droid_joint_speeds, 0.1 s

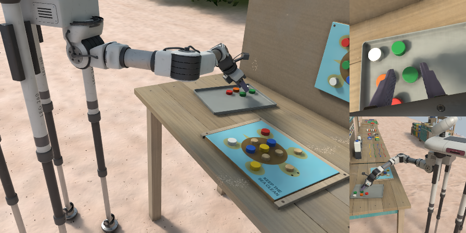R joints 6 91 -99 98 -125 58 62, 735 447 48, 48 43 -76, 67 -74 0, 42. Torso joints 640. Base. Camera 866 -817 570, -30 82 -49, 93 35 3

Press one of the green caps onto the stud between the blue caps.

[-0.03, -0.11, -0.08, -0.08, -0.12, -0.07, 0.01, 0.62, 0.000, 0.000, 0.000, 0.00]
